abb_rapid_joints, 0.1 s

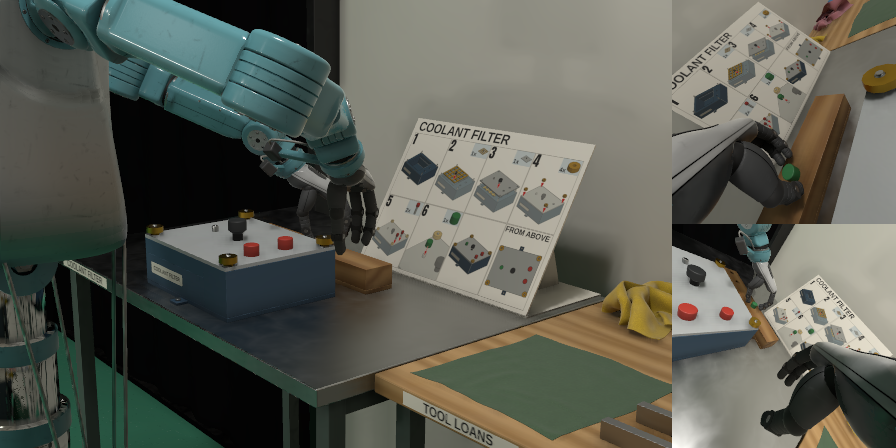R joints 42 72 -64 120 47 -44 32, 416 -284 147, 0 0 -100, 91 41 0, 49, tips 16 15 124, 23 79 125, 6 79 125. L joints 69 6 -97 52 55 -35 33, 582 1 66, 0 0 -100, -86 50 0, 34, tips 15 -23 124, 24 -72 125, 7 -72 125. Torso joints 418. Base. Camera -445 -1349 511, 60 76 -24, 79 -62 0
T_ROB_R: MoveAbsJ [42.0,72.0,-63.8,119.7,46.6,-44.1,32.4], vmax, fine, tool0;
T_ROB_R: g_MoveTo 48.6;
T_ROB_R: Set_thumb [15.6,15.3,124.2];
T_ROB_R: Set_index [23.4,79.0,125.3];
T_ROB_R: Set_middle [6.1,78.8,125.3];
T_ROB_L: MoveAbsJ [69.0,6.4,-96.5,52.3,55.1,-34.9,33.2], vmax, fine, tool0;
T_ROB_L: g_MoveTo 34.1;
T_ROB_L: Set_thumb [15.1,-22.9,124.2];
T_ROB_L: Set_index [24.0,-72.3,125.1];
T_ROB_L: Set_middle [6.7,-71.7,125.3];
Set_torso [417.5];
Set_base [0.0,0.0,0.0];

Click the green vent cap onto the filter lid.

T_ROB_R: MoveAbsJ [42.0,72.0,-63.8,119.6,46.6,-44.1,32.4], vmax, fine, tool0;
T_ROB_R: g_MoveTo 48.5;
T_ROB_R: Set_thumb [16.1,15.5,124.2];
T_ROB_R: Set_index [23.5,79.2,125.3];
T_ROB_R: Set_middle [6.1,78.9,125.3];
T_ROB_L: MoveAbsJ [68.9,6.0,-97.2,51.6,55.3,-34.2,33.4], vmax, fine, tool0;
T_ROB_L: g_MoveTo 34.7;
T_ROB_L: Set_thumb [15.2,-22.0,124.2];
T_ROB_L: Set_index [24.0,-72.0,125.1];
T_ROB_L: Set_middle [6.6,-71.6,126.0];
